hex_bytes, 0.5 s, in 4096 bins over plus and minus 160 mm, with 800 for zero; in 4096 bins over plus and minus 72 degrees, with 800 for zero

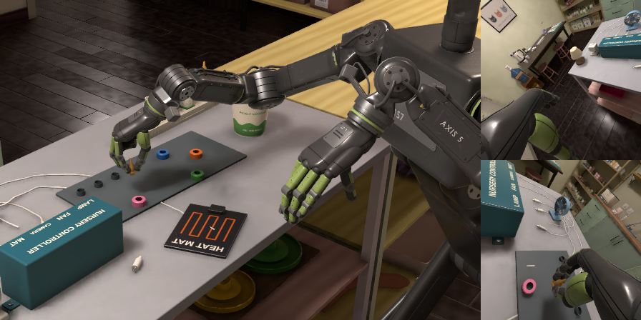R -211 895 1574, -1 100 0, -99 -1 -15, 7, tips 15 35 124, 24 55 125, 6 59 126, -9 40 59, -21 40 53. L 148 654 1059, 0 100 0, 90 0 43, 96, tips 15 12 123, 21 -106 124, 4 -106 125, -13 -107 122, -28 -104 102. Base. Camera 1840, 2 48 88, 100 -4 0

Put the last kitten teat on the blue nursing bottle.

27271C7087FD801867FFF8008008008008008008008008007F58157E57F380A7DD8088027FD800800800000800800800800800800800800800800800800800800800800800800
